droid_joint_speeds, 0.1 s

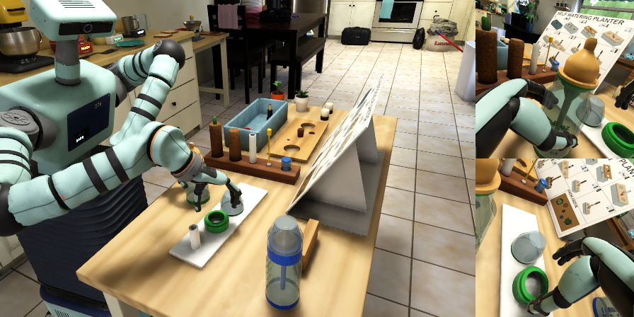R joints 84 66 -47 96 100 -80 38, 630 -194 870, -1 -1 -100, 85 53 -1, 68, tips 13 -1 105, 18 80 105, 4 79 105. L joints 137 12 -109 102 -162 111 -9, 535 -103 862, 74 -45 -51, -52 -85 0, 53, tips 13 -7 105, 17 -73 105, 3 -73 105. Torso joints 96. Base. Camera 875 -727 1331, -29 81 -51, 95 31 -4

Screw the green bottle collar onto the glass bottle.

[-0.24, -0.08, -0.04, 0.01, -0.28, 0.24, -0.07, 0.16, 0.000, 0.000, 0.000, 0.000, 0.000, 0.000, 0.000, 0.000, 0.000, 0.00, 0.00, 0.00, 0.00, 0.00, 0.00, 0.00, 0.53, 0.000, 0.000, 0.000, 0.000, 0.000, 0.000, 0.000, 0.000, 0.000, 0.000, 0.000, 0.000, 0.00]
